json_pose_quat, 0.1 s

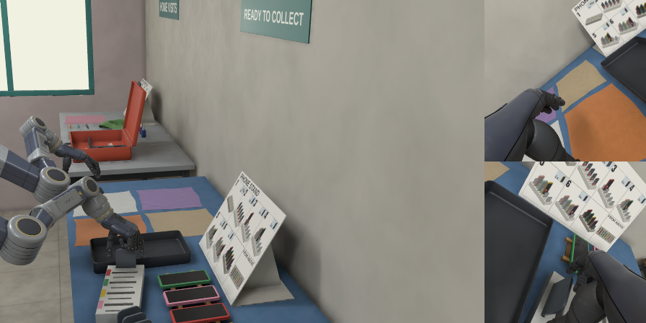R 571 82 82, 1 -2 -100, 100 -4 1, 55, tips 15 -1 125, 14 94 125, 6 44 74, -10 40 66, -22 39 58. L 399 451 202, 17 3 -99, -97 -16 -17, 96, tips 15 12 123, 21 -106 124, 4 -106 125, -13 -107 122, -28 -104 102. Base. Camera 658 -1443 820, 16 95 -28, 99 -16 4
{"right": {"position": [0.571, 0.082, 0.082], "rotation": [0.008, 0.722, 0.692, -0.004], "gripper": 0.055, "thumb": [0.015, -0.001, 0.125], "index": [0.014, 0.094, 0.125], "middle": [0.006, 0.044, 0.074], "ring": [-0.010, 0.040, 0.066], "little": [-0.022, 0.039, 0.058]}, "left": {"position": [0.399, 0.451, 0.202], "rotation": [0.065, -0.761, 0.643, -0.054], "gripper": 0.096, "thumb": [0.015, 0.012, 0.123], "index": [0.021, -0.106, 0.124], "middle": [0.004, -0.106, 0.125], "ring": [-0.013, -0.107, 0.122], "little": [-0.028, -0.104, 0.102]}, "base": [0.000, 0.000, 0.000]}

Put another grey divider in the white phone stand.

{"right": {"position": [0.571, 0.082, 0.083], "thumb": [0.015, -0.002, 0.125], "index": [0.014, 0.095, 0.125], "ring": [-0.010, 0.041, 0.066], "little": [-0.021, 0.039, 0.059]}}
